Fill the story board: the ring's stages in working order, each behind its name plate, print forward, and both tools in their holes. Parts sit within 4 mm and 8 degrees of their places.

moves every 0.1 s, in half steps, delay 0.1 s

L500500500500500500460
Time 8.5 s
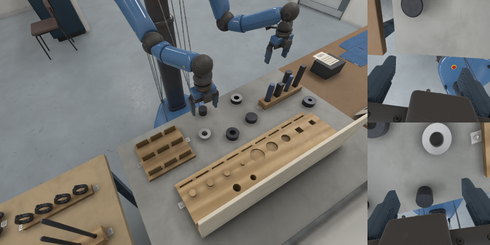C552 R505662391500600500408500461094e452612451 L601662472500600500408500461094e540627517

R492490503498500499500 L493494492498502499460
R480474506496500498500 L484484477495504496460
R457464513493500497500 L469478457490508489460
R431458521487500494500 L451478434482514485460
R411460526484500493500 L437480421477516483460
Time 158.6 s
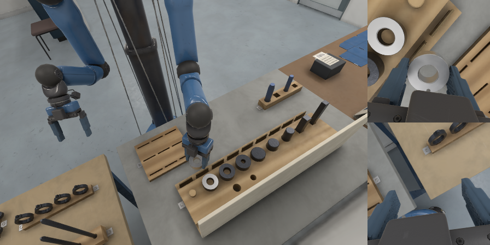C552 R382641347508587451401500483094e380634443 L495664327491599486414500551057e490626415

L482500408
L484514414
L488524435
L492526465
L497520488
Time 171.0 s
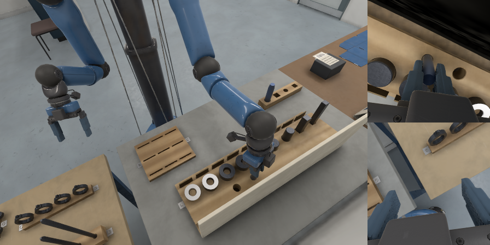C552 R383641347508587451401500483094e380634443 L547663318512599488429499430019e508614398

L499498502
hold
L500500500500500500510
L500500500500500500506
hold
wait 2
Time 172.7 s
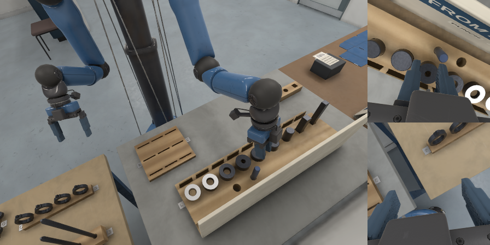C552 R382641347508587451401500483094e380634443 L551642328516597482431498428025e509618405

L539482597491492491500
L539490597491492491500
L538496596493492490500
L538500596497492492500
L539502599499492493500
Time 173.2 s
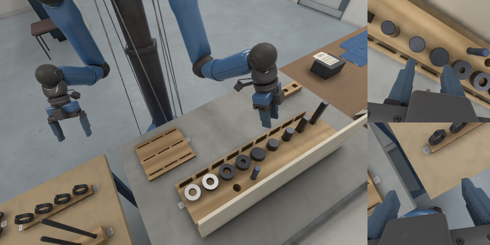C552 R383641347508587451401500483094e380634443 L561637354526593473435496424040e506627423

L539506599501492494500
L537510598502490496500
L537512598504490500500
L537516598506492501500
L535518597506492501500
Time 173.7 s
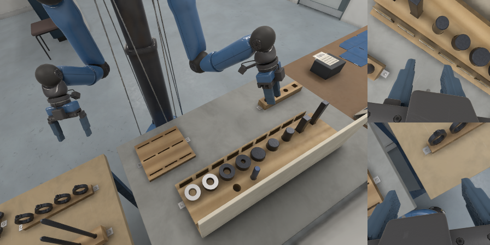C552 R382641347508587451401500483094e380634443 L573639384532592477442499418040e502632439

L533522596506492505500
L533526596507492508500
L532530594507494508500
L528534583506494507500
L519532559504494506500
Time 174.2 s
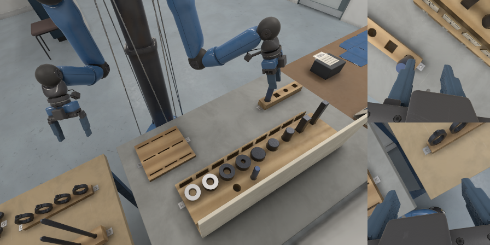C552 R382641347508587451401500483094e380634443 L582647411527595484448500415040e502632445

L511528534
L505516513502498501500
hold
hold
hold
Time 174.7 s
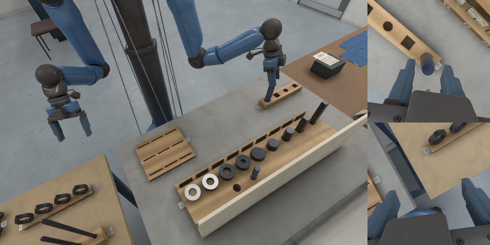C552 R382641347508587451401500483094e380634443 L584652417526596486450501414040e501633446

L500512500
L499528502499502502500
L497546501
L498558499500500500491
L500548500
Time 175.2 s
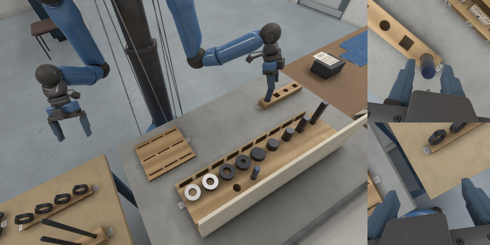C552 R383641347508587451401500483094e380634443 L584659417525596485449500414040e498633448

L500530500
L500516500
hold
hold
L500498500500500500469
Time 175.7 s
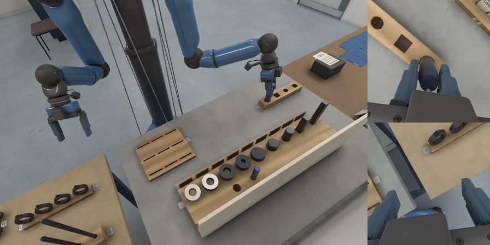C552 R382641347508587451401500483094e380634443 L584666417525596485449500414031e496633448

hold
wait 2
L500496500
L500478500
L500456500
L500436500
